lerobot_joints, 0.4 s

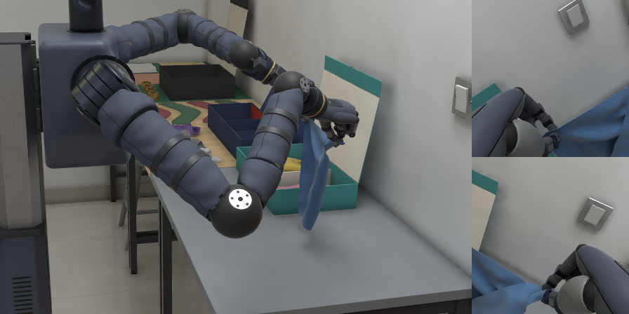R joints 46 40 -34 118 40 -73 48, 582 -134 1102, 26 34 -90, 94 10 31, 0, tips 12 40 125, 17 52 126, 6 45 63, -10 43 56, -22 42 51. L joints 99 38 -99 116 40 -64 89, 581 57 1102, 29 -19 -94, -95 10 -31, 0, tips 15 -41 122, 17 -54 124, 7 -45 63, -10 -43 56, -22 -42 51. Torso joints 741. Base. Camera -38 -1567 1556, 25 92 -31, 97 -25 2
{"right_j1.pos": 46.4, "right_j2.pos": 39.6, "right_j3.pos": -33.9, "right_j4.pos": 118.0, "right_j5.pos": 40.3, "right_j6.pos": -73.3, "right_j7.pos": 47.6, "right_grip.pos": 0, "right_thumb_x.pos": 12.4, "right_thumb_y.pos": 40.3, "right_thumb_z.pos": 124.8, "right_index_x.pos": 16.7, "right_index_y.pos": 52.0, "right_index_z.pos": 125.8, "right_middle_x.pos": 6.3, "right_middle_y.pos": 44.8, "right_middle_z.pos": 62.8, "right_ring_x.pos": -10.1, "right_ring_y.pos": 43.2, "right_ring_z.pos": 55.7, "right_little_x.pos": -21.9, "right_little_y.pos": 41.8, "right_little_z.pos": 50.8, "left_j1.pos": 98.9, "left_j2.pos": 38.4, "left_j3.pos": -98.7, "left_j4.pos": 116.0, "left_j5.pos": 40.4, "left_j6.pos": -63.8, "left_j7.pos": 89.1, "left_grip.pos": 0, "left_thumb_x.pos": 15.4, "left_thumb_y.pos": -40.9, "left_thumb_z.pos": 122.3, "left_index_x.pos": 17.0, "left_index_y.pos": -54.0, "left_index_z.pos": 124.0, "left_middle_x.pos": 6.8, "left_middle_y.pos": -44.8, "left_middle_z.pos": 62.7, "left_ring_x.pos": -10.0, "left_ring_y.pos": -43.1, "left_ring_z.pos": 55.8, "left_little_x.pos": -22.0, "left_little_y.pos": -42.1, "left_little_z.pos": 50.6, "t1.pos": 741.0, "forward.pos": 0.0, "left.pos": 0.0, "turn_left.pos": 0.0}

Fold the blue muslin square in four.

{"right_j1.pos": 44.9, "right_j2.pos": 41.3, "right_j3.pos": -36.1, "right_j4.pos": 120.9, "right_j5.pos": 34.4, "right_j6.pos": -67.7, "right_j7.pos": 41.8, "right_grip.pos": 0, "right_thumb_x.pos": 16.7, "right_thumb_y.pos": 56.7, "right_thumb_z.pos": 118.7, "right_index_x.pos": 19.2, "right_index_y.pos": 36.4, "right_index_z.pos": 119.7, "right_middle_x.pos": 6.3, "right_middle_y.pos": 44.8, "right_middle_z.pos": 62.7, "right_ring_x.pos": -10.3, "right_ring_y.pos": 43.5, "right_ring_z.pos": 55.6, "right_little_x.pos": -21.5, "right_little_y.pos": 41.8, "right_little_z.pos": 50.8, "left_j1.pos": 98.9, "left_j2.pos": 38.4, "left_j3.pos": -98.7, "left_j4.pos": 116.0, "left_j5.pos": 40.4, "left_j6.pos": -63.8, "left_j7.pos": 89.1, "left_grip.pos": 0, "left_thumb_x.pos": 16.5, "left_thumb_y.pos": -48.9, "left_thumb_z.pos": 119.4, "left_index_x.pos": 18.5, "left_index_y.pos": -44.1, "left_index_z.pos": 120.0, "left_middle_x.pos": 6.7, "left_middle_y.pos": -44.5, "left_middle_z.pos": 63.3, "left_ring_x.pos": -10.2, "left_ring_y.pos": -43.3, "left_ring_z.pos": 55.7, "left_little_x.pos": -21.6, "left_little_y.pos": -42.1, "left_little_z.pos": 50.5, "t1.pos": 741.0, "forward.pos": 0.0, "left.pos": 0.0, "turn_left.pos": 0.0}
